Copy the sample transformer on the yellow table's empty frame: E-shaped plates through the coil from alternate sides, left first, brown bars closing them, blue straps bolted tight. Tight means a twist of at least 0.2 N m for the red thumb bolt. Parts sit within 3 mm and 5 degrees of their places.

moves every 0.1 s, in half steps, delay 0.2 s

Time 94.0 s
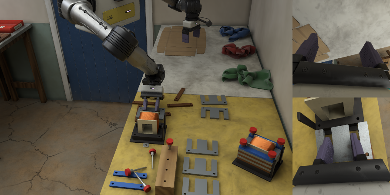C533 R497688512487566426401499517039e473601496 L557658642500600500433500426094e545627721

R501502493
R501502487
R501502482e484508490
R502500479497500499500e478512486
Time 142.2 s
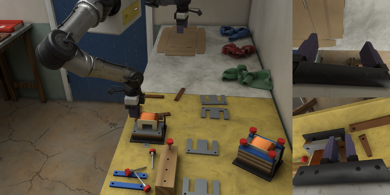C533 R480687504500600500516500599019e424593467 L548658681500600500467500406094e506627750

R503512488499502498500
R503510488
R504506489
R503502492
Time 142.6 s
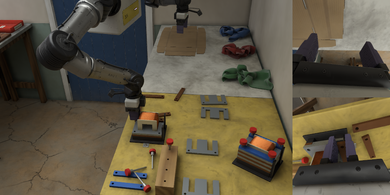C533 R480689502501600500517500598019e425593467 L548658681500600500467500406094e506627750

R504500494
hold
R502500499500500500510
R502500499500500500509
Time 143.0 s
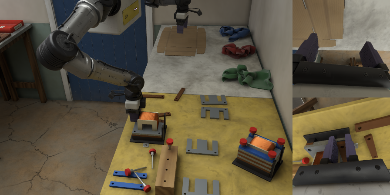C533 R481690501501600500517500599019e425593467 L548658681500600500467500406094e506627750

hold
hold
hold
hold
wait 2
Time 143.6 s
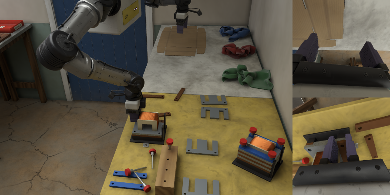C533 R481689501501600500517500599029e425594467 L548658681500600500467500406094e506627750

hold
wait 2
R496496502
R490490502
R481480502500502500500
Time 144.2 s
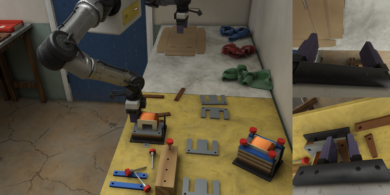C533 R481689501501600500517500599028e425593467 L548658681500600500467500406094e506627750

R477470502500504500522
R479458503499508503500
R488450503500514504500
R502442504502524505500
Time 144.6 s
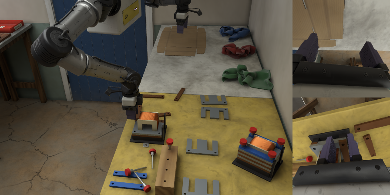C533 R477683502500600500520500598028e419589468 L548658681500600500467500406094e506627750

R516440506502532505500
R542450510502536505500
R564466515505540506500
R587482522505542506500
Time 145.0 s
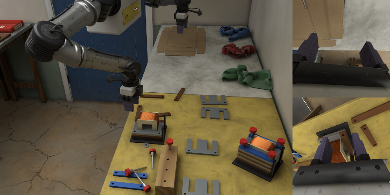C533 R480672503497600501539500592050e418587469 L548658681500600500467500406094e506627750

R599494525505542506500e604538482
R606500526505542506500e612536486
R607500524505542506500e609528493
R605502527505544506500e606530501
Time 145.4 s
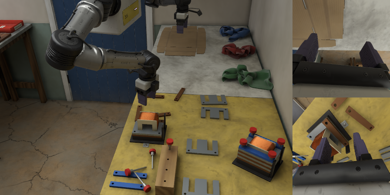C533 R499669508493600507565499576050e437594465 L548658681500600500467500406094e506627750

R605506527506544504500e603528508
R605512527506544504500e598526513
R604520525508542503500
R601530524507542501500
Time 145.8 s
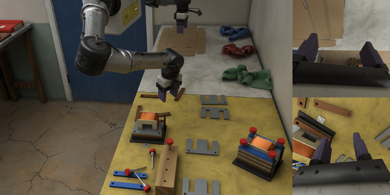C533 R521671513492599513586500552050e458600466 L548658681500600500467500406094e506627750

R599538525507542501500
R597542526507542501500
R599544525509542500500
R598544523508544499500e573534540
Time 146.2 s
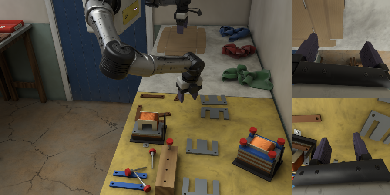C533 R542678518495598521597500524050e476607472 L548658681500600500467500406094e506627750

R596542523506542499500
R588538520506538499500
R576534518506532499500
R553524511504524498500
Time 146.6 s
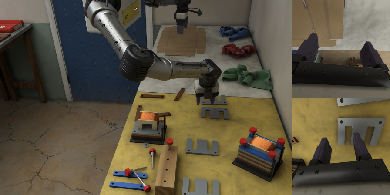C533 R562686523502596526600500494050e490614481 L548658681500600500467500406094e506627750

R531516506502514499500
R513508501
R504502500500502500500
hold
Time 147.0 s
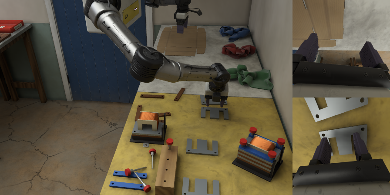C533 R570690525505596528598500482050e495618485 L548658681500600500467500406094e506627750

hold
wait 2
R500506500
R500512500
R500522500
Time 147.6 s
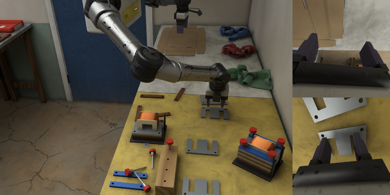C533 R570690525505596528598500482050e496618486 L548658681500600500467500406094e506627750

R500528500
R500528500
R501524502
R501518502
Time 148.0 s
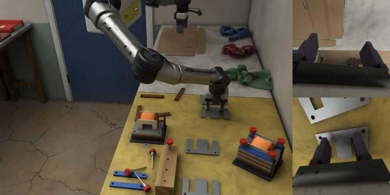C533 R570695525505596528598501482050e496621487 L548658681500600500467500406094e506627750

R500512500
hold
hold
R500500500500500500460
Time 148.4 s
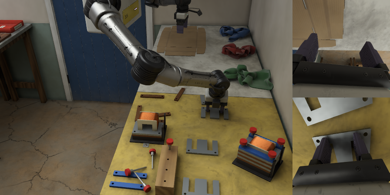C533 R570698525505596528598500482050e496622488 L548658681500600500467500406094e506627750

R500500500500500500460
R500500500500500500460
R500500500500500500460
R500500500500500500460
hold
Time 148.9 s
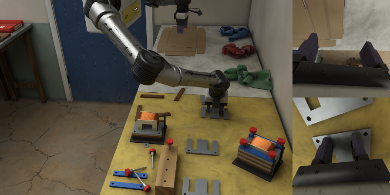C533 R570698525505596528598500482040e496622488 L548658681500600500467500406094e506627750

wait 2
R498494501
R494488501
R480478496
R462472493e468476468
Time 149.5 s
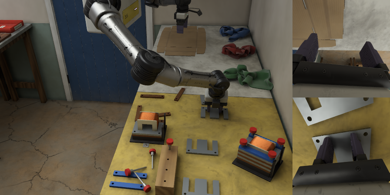C533 R569697525505596528598500482039e496622488 L548658681500600500467500406094e506627750

R436468489e449472455
R414470490e431472450
R398472489e418474449
R394472489500498500500e413472454
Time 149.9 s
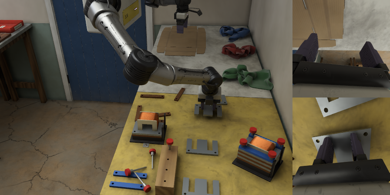C533 R557692524505596528598500482039e486617479 L548658681500600500467500406094e506627750

R391474488e410470457
R391478488e411468463
R389484487
R389490487
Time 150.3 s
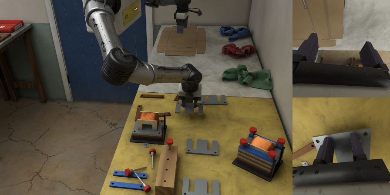C533 R535687522505596528598499483039e467611471 L548658681500600500467500406094e506627750

R387496488
R389498489
R401498490501498502500
R416498490
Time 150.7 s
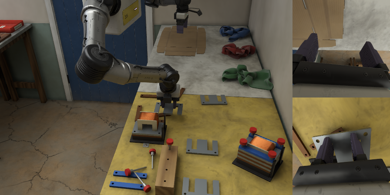C533 R512686519505596528598499483039e448605467 L548658681500600500467500406094e506627750

R441498491
R463498495
R484498498
hold
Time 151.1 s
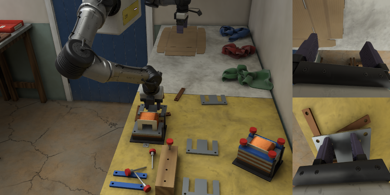C533 R499685518505596528599500483039e437601466 L548658681500600500467500406094e506627750

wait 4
R501498497
hold
hold
hold
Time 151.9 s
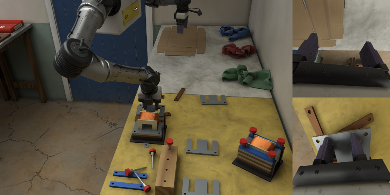C533 R498686518504596528599500484039e436600466 L548658681500600500467500406094e506627750

R500500496
R500500491
R501502487
R503502481
R502502479
R501500478
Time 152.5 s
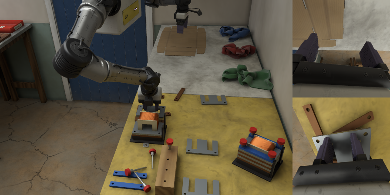C533 R498686516504596528599500484039e436600466 L548658681500600500467500406094e506627750

R500498480
R500498480
R500498480
R497498479
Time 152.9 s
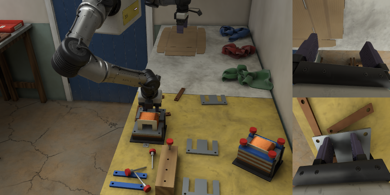C533 R498687512504596528599500484039e435599466 L548658681500600500467500406094e506627750

R497498479
R496500477
R497500479
R499500483
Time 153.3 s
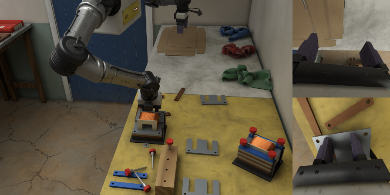C533 R498687508504596528599500484039e433598466 L548658681500600500467500406094e506627750

R500500489
R499500494
R500500496498500501500
R501502497498500501511
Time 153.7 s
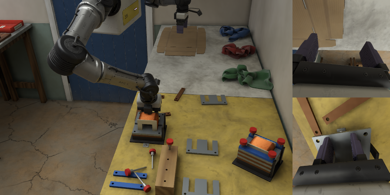C533 R497687505504596528599500484039e432597466 L548658681500600500467500406094e506627750

hold
R502502499500500500500
R500502500
hold
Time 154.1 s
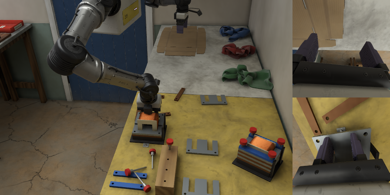C533 R497688504504596528599500484047e432598466 L548658681500600500467500406094e506627750

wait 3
R499500503
hold
hold
R498500501
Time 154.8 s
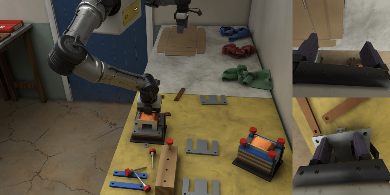C533 R497688505504596528599500484051e432598466 L548658681500600500467500406094e506627750

hold
hold
R500494500
R499486503498500501500
R503484512492500501500
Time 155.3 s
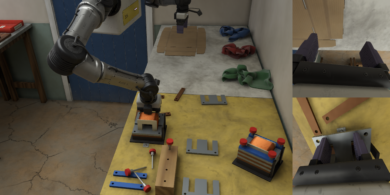C533 R497688505504596528599500484050e432597466 L548658681500600500467500406094e506627750

R505490522484500503500
R506500537476500504500
R507506545469500505500e550528499
R508512542470500502500
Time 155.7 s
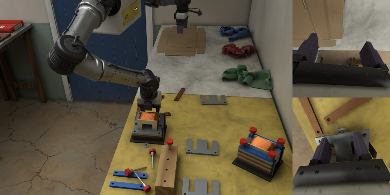C533 R498685507503598520599501484050e435599466 L548658681500600500467500406094e506627750

R508516532475500503500
R501518517486500502500
R500516504
R498510490498500501500
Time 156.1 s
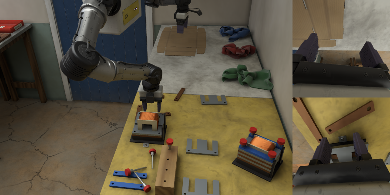C533 R499688515500600501599500484050e444605467 L548658681500600500467500406094e506627750

R496504482
R496500476
R496500471
R496500471
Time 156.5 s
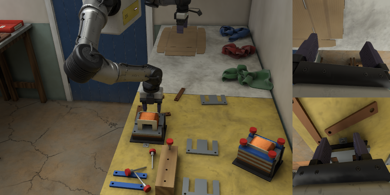C533 R499690513500600500599500484050e443605467 L548658681500600500467500406094e506627750

R495500474
R496500476
R496500482
R499500487
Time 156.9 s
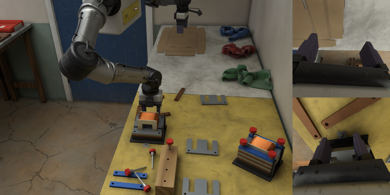C533 R498690508500600500599500484050e440603466 L548658681500600500467500406094e506627750

R499500494
hold
hold
hold
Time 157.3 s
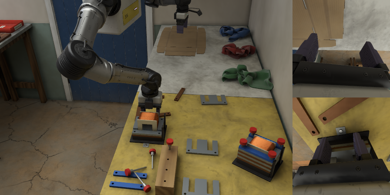C533 R497690506500600500599500484050e439602466 L548658681500600500467500406094e506627750

R498500496
R499500494
hold
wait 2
R499496503
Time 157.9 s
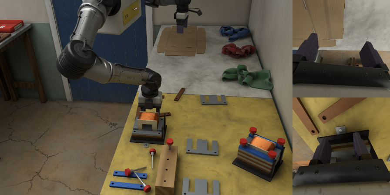C533 R497690505500600500599500484050e439602466 L548658681500600500467500406094e506627750

R501492508
R502482514500498500500
R506476519500492500490
R509476520500480500500
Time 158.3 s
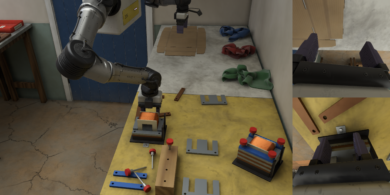C533 R497688507500600500599500484050e439602466 L548658681500600500467500406094e506627750

R515484524500464500500
R522494529500444500500
R527504536500426500500e547514501
R532508542499412498500e559516504
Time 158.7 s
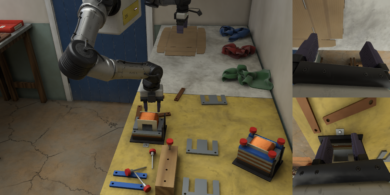C533 R500684512500600500600500509040e442603466 L548658681500600500467500406094e506627750

R535508548497404499500
R536508550497400499500
R536508550500400500500
R537508549500400500500e569512513
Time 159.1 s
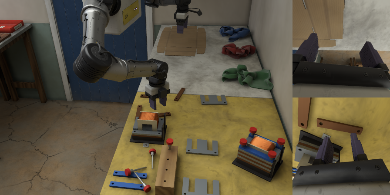C533 R507686521501600499573500568040e455607468 L548658681500600500467500406094e506627750

R537508549499400498500e574510517
R537508549499400498500e569508517
R536510550500398500500e571506521
R536508550500400500500e572502524
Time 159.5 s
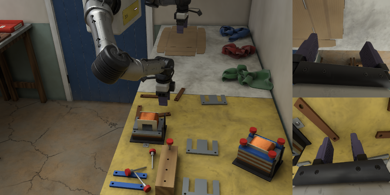C533 R515688531502600500510500600040e470609471 L548658681500600500467500406094e506627750

R536508550501400497500e571498527
R535508548501402497500e570494528
R531508545500406500500
R529506540500420500500
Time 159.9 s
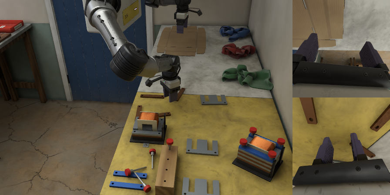C533 R522690541503600502442500581040e484609476 L548658681500600500467500406094e506627750

R523504531502436499500
R514502520502458499500
R508502512500474500500
R504502505500488500500
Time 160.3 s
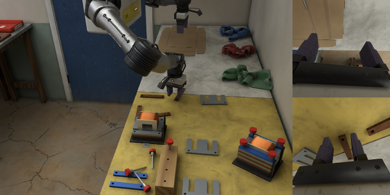C533 R527691548502600503411500546040e494608481 L548658681500600500467500406094e506627750

hold
R500500500
hold
hold
R501504502
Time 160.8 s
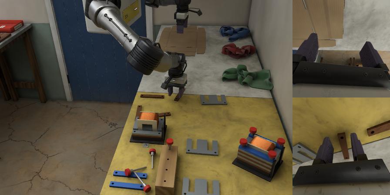C533 R528691549501600503409500541040e495608481 L548658681500600500467500406094e506627750

R500510500
R500520500
R500528500
R501528502
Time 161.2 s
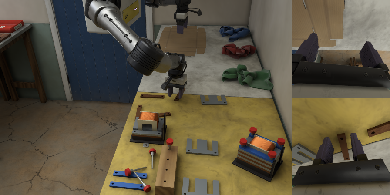C533 R528693549501600503409500541040e495609482 L548658681500600500467500406094e506627750

R501524502
R500518500
R500512500
R500506500
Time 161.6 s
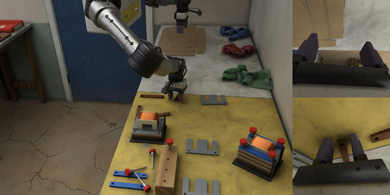C533 R528698549501600503409500541040e495613483 L548658681500600500467500406094e506627750

hold
hold
R500500500500500500460
hold
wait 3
